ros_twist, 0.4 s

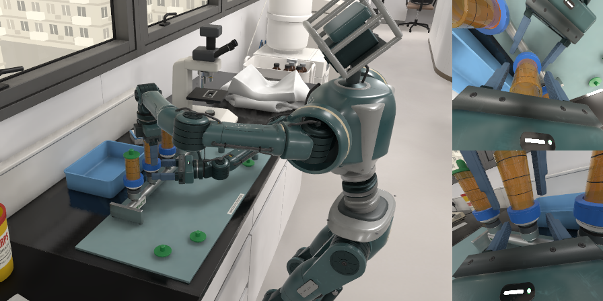R 551 250 949, 81 58 -1, 58 -81 2, 72. L 560 262 1002, 1 -1 -100, -81 59 -1, 72. Base. Camera -269 1227 1662, 44 -77 -45, -86 -51 3

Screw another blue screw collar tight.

right_twist: {linear: {x: -0.133, y: -0.154, z: -0.001}, angular: {x: 0.02, y: -0.01, z: 0.00}}
right_gripper: {position: 0.072}
left_twist: {linear: {x: 0.002, y: -0.006, z: 0.157}, angular: {x: -0.01, y: 0.03, z: 2.03}}
left_gripper: {position: 0.072}
cmd_vel: {linear: {x: 0.000, y: 0.000}, angular: {z: 0.000}}
